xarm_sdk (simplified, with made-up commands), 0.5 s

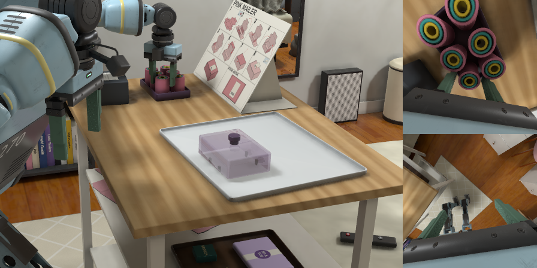R 360 -239 288, 0 0 -100, 0 -100 0, 110. L 157 755 56, 0 0 -100, 99 -11 0, 56. Base. Camera 806 -1110 698, -25 89 -38, 96 28 2
right.set_servo_cartesian([359.8, -239.1, 288.2, -180.0, -0.1, 0.0])
right.set_gripper_position(850)
left.set_servo_cartesian([157.1, 755.4, 56.2, -179.9, 0.1, 83.9])
left.set_gripper_position(435)
base.move(0.0, 0.0, 0.0)

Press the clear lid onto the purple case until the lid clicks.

right.set_servo_cartesian([359.9, -239.5, 288.2, -180.0, -0.1, 0.0])
left.set_servo_cartesian([182.4, 723.5, 112.1, -180.1, 0.0, 80.6])
left.set_gripper_position(380)
base.move(0.1, -0.1, 0.0)
